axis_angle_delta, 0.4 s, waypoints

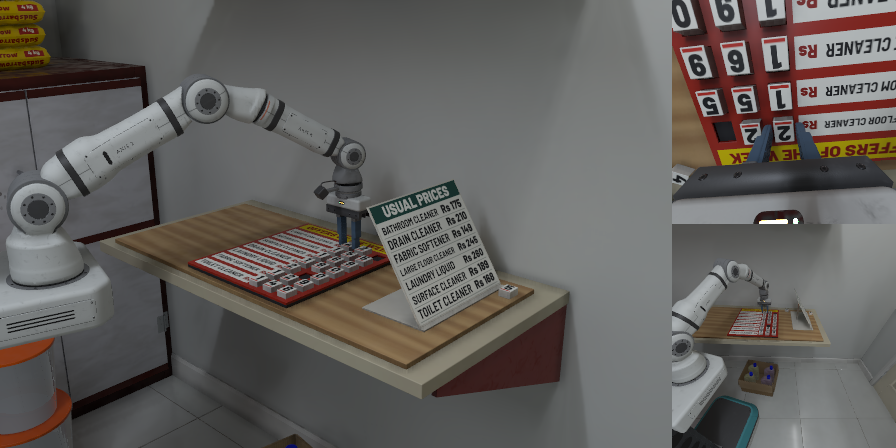R 750 -91 906, 0 -1 -100, -27 96 -1, 33. Base. Camera -110 -1522 1501, 47 82 -31, 86 -50 -1

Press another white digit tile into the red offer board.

position: -6.0 0.8 10.6; rotation: -0.49 0.27 -0.83 0.1
base: 0.0 0.0 0.0
